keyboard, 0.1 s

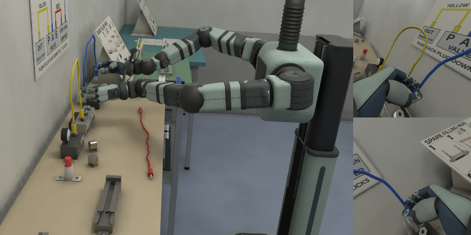R -287 482 1599, -77 15 -62, -62 2 78, 8, tips 12 28 104, 20 47 105, 6 50 106, -8 36 47. L -285 483 1350, -92 14 35, 36 0 93, 8, tips 12 -27 104, 21 -46 106, 5 -50 105, -8 -36 47. Base. Camera 621, 3 39 92, 100 -7 0

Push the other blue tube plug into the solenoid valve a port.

R> x8 L> s1 x8
